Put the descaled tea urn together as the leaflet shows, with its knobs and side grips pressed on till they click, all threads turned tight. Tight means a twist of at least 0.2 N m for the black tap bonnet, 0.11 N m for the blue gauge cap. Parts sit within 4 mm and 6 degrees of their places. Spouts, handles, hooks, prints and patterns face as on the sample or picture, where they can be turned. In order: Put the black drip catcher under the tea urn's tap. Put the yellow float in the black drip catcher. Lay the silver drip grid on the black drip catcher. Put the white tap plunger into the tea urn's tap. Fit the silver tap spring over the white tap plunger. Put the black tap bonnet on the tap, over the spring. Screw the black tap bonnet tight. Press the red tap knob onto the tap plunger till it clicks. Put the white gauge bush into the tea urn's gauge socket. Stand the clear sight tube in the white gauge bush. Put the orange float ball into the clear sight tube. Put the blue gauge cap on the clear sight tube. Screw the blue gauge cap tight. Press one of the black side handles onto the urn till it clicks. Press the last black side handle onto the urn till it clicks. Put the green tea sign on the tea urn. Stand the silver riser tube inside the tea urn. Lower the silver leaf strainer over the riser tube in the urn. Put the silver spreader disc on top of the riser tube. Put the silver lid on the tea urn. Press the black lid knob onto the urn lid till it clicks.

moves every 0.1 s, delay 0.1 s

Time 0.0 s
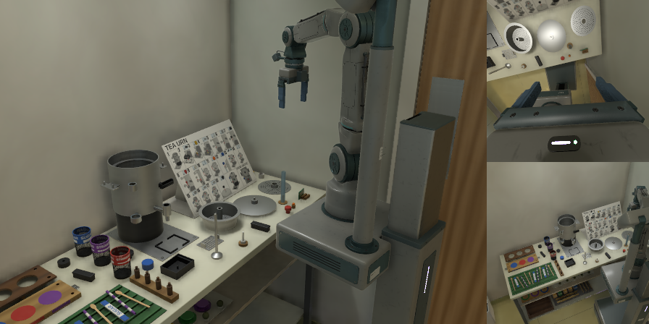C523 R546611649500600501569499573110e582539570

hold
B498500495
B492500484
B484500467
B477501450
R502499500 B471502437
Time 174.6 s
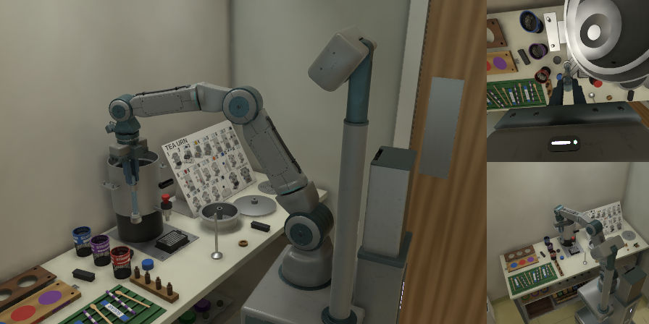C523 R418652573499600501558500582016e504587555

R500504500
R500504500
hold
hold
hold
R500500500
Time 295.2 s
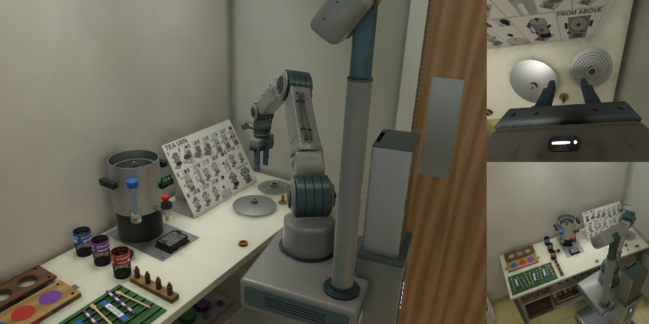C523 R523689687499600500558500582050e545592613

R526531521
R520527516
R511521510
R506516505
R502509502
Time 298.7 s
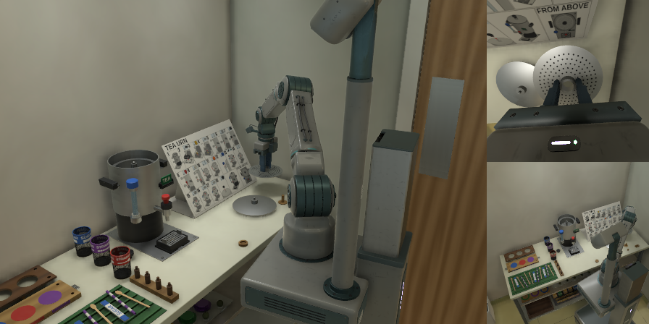C523 R521687686500600501558499582030e542587609

R464465475
R463466475
R462468474
R461469473
R461470473e489484480
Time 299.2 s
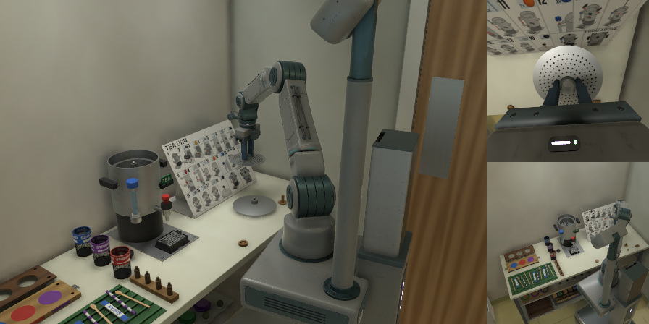C523 R504671673499600501558499582030e536577599

R461471473e489486481
R461472473e488487482
R459473472
R459474472
R459476472
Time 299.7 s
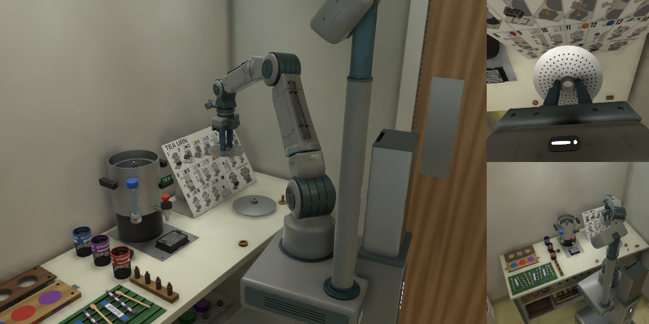C523 R482655657499600501558499582030e529568587

R458477472
R457478471
R457479470
R457481470
R457483470
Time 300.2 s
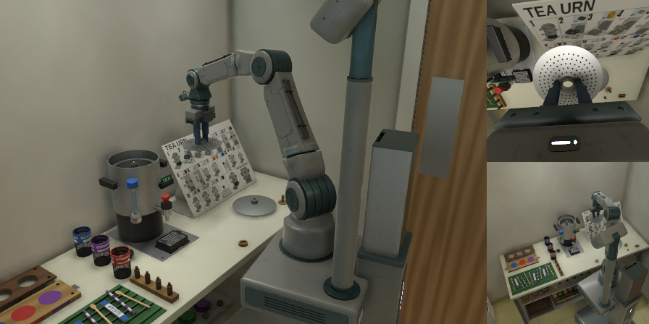C523 R462644642499600501558500582030e523566580

R456485470
R455487469
R454489469
R455490469
R455492469
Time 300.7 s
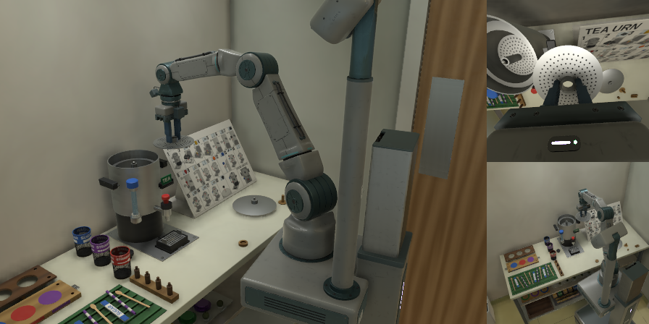C523 R437636623499600501558500582030e510569575

R455496469
R456502470
R459508472
R469515478e480514500
R480520486
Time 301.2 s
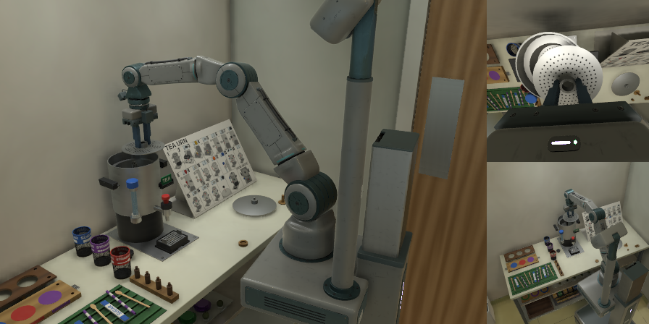C523 R416637607499600501558500582030e496576572

R490519493
R496515497
R499508499
hold
hold
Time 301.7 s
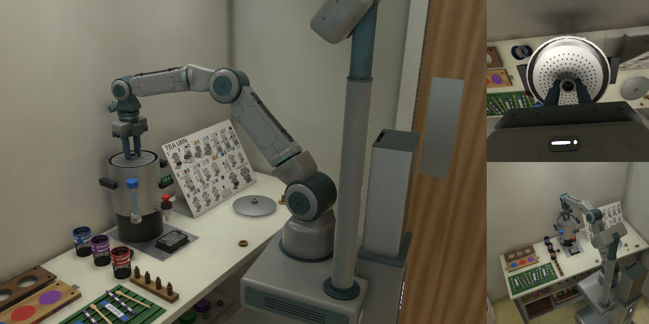C523 R412644604499600501558500582030e494578573

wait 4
R500501500
R500503500
R501504500500500499500
R501504500
R500503500
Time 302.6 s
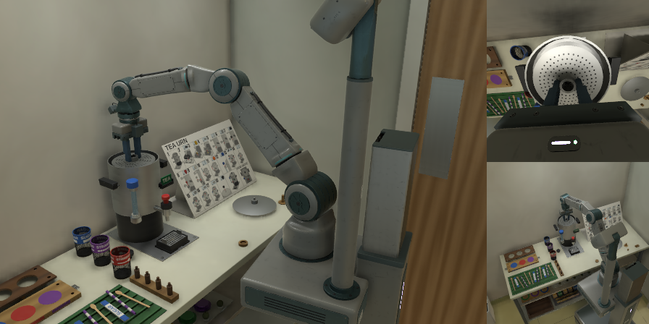C523 R412645604500600501558500582030e494578573

R500502500
R500502500
R500502500
R500502500
R500502500
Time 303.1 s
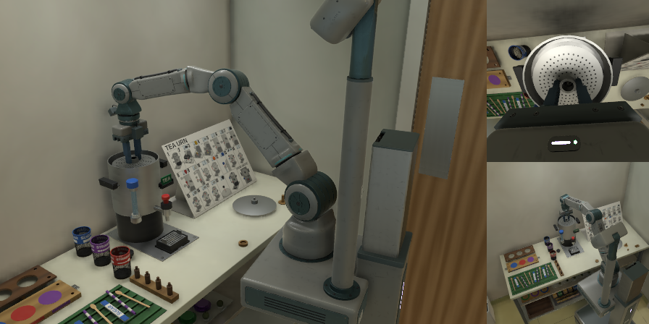C523 R412647604500600501558500582030e494579573

R500502500
R500502500
R501502500
R501502499
R500503500
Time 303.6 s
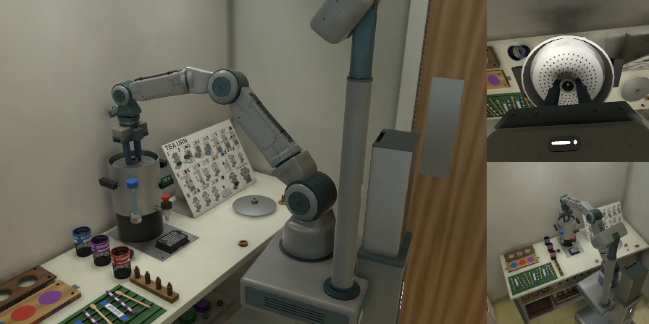C523 R412648604500600501558500582030e494579573

R500504500
R500505500
R500503500
R500502500
hold
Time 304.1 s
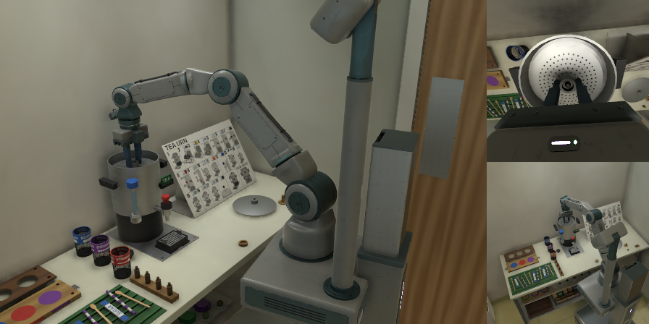C523 R412650604500600501558500582030e493579573

hold
hold
R500501500500500500510
R500501500500500500508
hold
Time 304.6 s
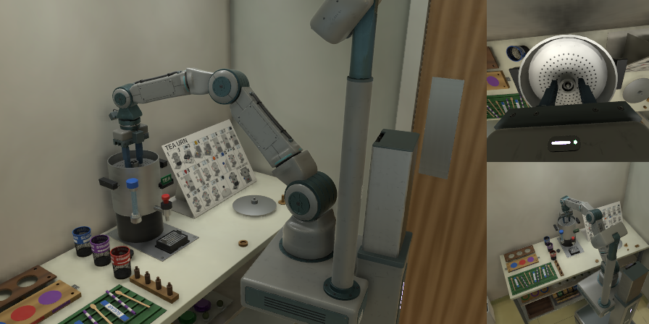C523 R412651604499600500558500582039e494579573

hold
hold
hold
R500490500
R501480500
R504469501
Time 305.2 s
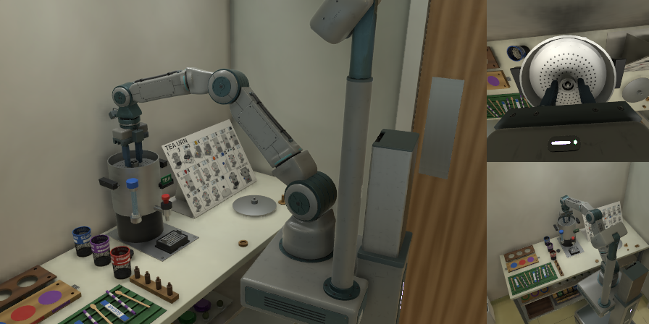C523 R412648604499600501558500582038e494579573

R508466503
R515470507
R523480511500500499506
R533492515
R541502518499500500500
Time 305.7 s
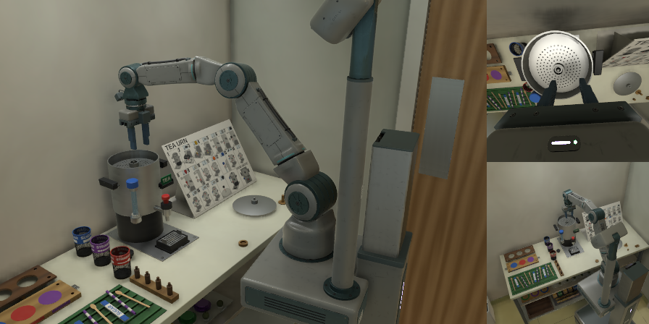C523 R421635609500600501558499582044e501572572

R547511520
R548518520
R547523519
R546526519
R545527519
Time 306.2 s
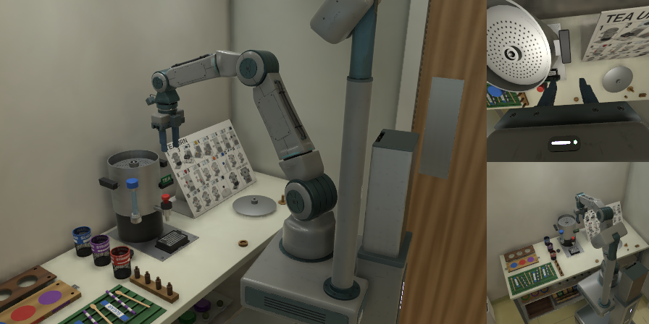C523 R445644620499600500558500582044e516564573

R544529519
R544530518
R544531518
R543531518e517500510
R542531518
